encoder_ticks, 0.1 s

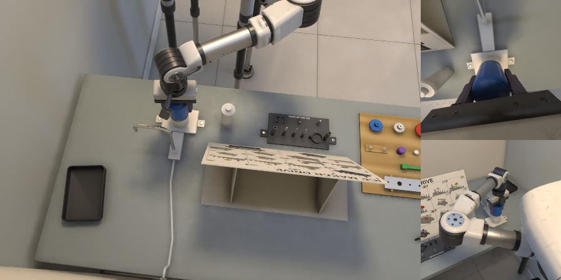R joints -77 101 86 125 78 87 -67, 617 88 949, 0 -1 -100, 32 -95 1, 59. Torso joints 632. Base. Camera 1035 325 1901, -35 -11 -93, -32 95 0
1171,3196,3022,3475,2937,3038,1285,59,632,0,0,2048

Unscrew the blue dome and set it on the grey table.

1175,3233,3038,3478,2929,3012,969,49,632,0,0,2048
